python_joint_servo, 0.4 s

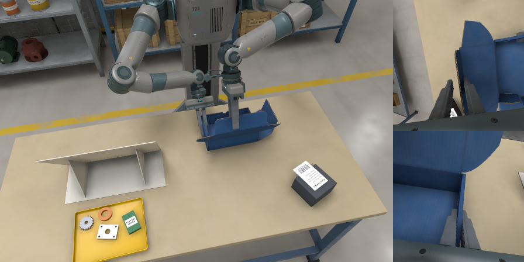R joints 82 29 -117 132 -158 88 -65, 557 -110 33, 67 1 -74, 2 -100 0, 9. L joints 111 11 -109 91 84 -71 -7, 709 -19 249, 44 1 -90, -90 -2 -44, 25. Torso joints 698. Base. Camera 1367 -257 1068, -62 9 -78, 18 98 -4
right.servo_j([1.423, 0.508, -2.046, 2.296, -2.752, 1.542, -1.140])
right.gripper.move(0.009)
left.servo_j([1.937, 0.184, -1.904, 1.587, 1.470, -1.233, -0.118])
left.gripper.move(0.025)
torso.move(0.698)
base.move(0.000, 0.000, 0.000)

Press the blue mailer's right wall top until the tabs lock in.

right.servo_j([1.421, 0.507, -2.047, 2.289, -2.745, 1.534, -1.143])
right.gripper.move(0.008)
left.servo_j([1.985, 0.121, -1.854, 1.605, 1.620, -1.342, 0.226])
torso.move(0.697)
